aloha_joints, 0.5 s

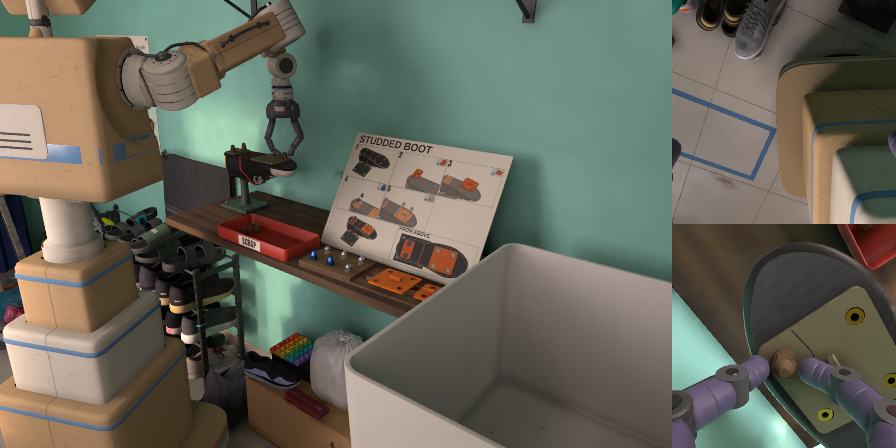R joints 119 33 -125 79 -75 25 14, 462 -348 942, 0 0 -100, -47 88 0, 18, tips 0 -17 146, 0 17 146. L joints 3 16 -35 120 34 -115 94, 272 218 727, 0 0 -100, 0 -100 0, 126, tips 0 75 146, 0 -74 147. Torso joints 460. Base. Camera -911 -860 1269, 91 24 -35, 25 -97 0
[0.046, 0.283, -0.608, 2.094, 0.593, -2.007, 1.647, 1.00, 0.000, 0.075, 0.146, 0.000, -0.074, 0.147, 2.075, 0.575, -2.178, 1.376, -1.312, 0.443, 0.251, 0.14, 0.000, -0.017, 0.146, 0.000, 0.017, 0.146, 0.460, 0.000, 0.000, 0.000]

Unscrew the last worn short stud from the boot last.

[0.045, 0.283, -0.607, 2.093, 0.593, -2.006, 1.646, 1.00, 0.000, 0.075, 0.146, 0.000, -0.074, 0.147, 2.067, 0.572, -2.169, 1.369, -1.324, 0.439, 1.404, 0.15, 0.000, -0.018, 0.146, 0.000, 0.018, 0.147, 0.460, 0.000, 0.000, 0.000]
